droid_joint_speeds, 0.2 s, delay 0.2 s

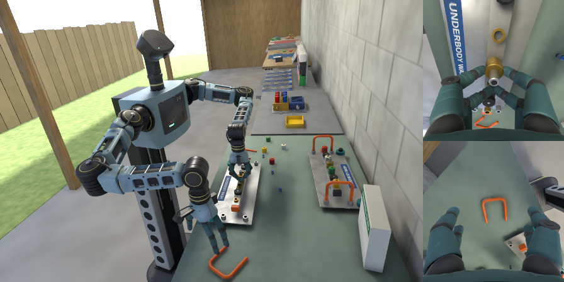R joints 53 74 -51 97 -99 93 44, 459 -417 1019, 0 1 -100, -91 42 0, 112, tips 18 -65 131, 19 65 131, -19 65 131, -19 -65 131. L joints 76 25 -97 105 -107 75 101, 402 13 933, 4 -10 -99, 95 31 0, 23, tips 18 20 130, 19 -19 130, -19 -5 126, -19 6 126. Torso joints 784. Base. Camera 797 -918 1607, -44 79 -43, 89 43 -12

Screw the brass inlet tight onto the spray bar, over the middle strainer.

[0.01, 0.00, 0.00, 0.00, 0.00, 0.01, 0.00, 0.00, 0.000, 0.000, 0.000, 0.000, 0.000, 0.000, 0.000, 0.000, 0.000, 0.000, 0.000, 0.000, 0.16, -0.05, -0.14, -0.08, 0.34, 0.02, -2.10, 0.93, 0.000, 0.000, 0.000, 0.000, 0.000, 0.000, 0.000, 0.000, 0.000, 0.000, 0.000, 0.000, -0.005, 0.000, 0.000, 0.00]
